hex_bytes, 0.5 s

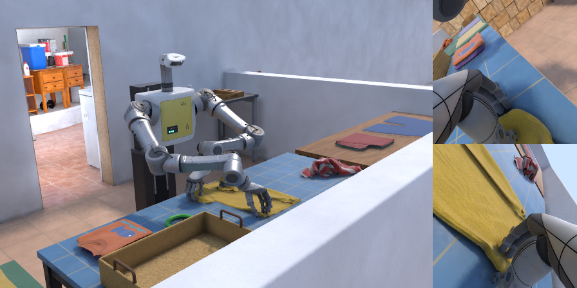R 166 791 1660, 25 94 -24, 70 0 71, 32, tips 15 26 134, 25 75 135, 7 75 136, -11 76 131. L -119 792 1856, 0 100 0, 71 0 71, 36, tips 14 -24 134, 25 -77 135, 7 -76 136, -11 -77 132. Base. Camera 810, -1 28 96, 100 3 0

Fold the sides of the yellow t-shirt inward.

804830807800800800D7680C83A8008067B78017FF79D8018017A38007FA829803800800800C878067DE80080084A8007FF863801801872801800800800
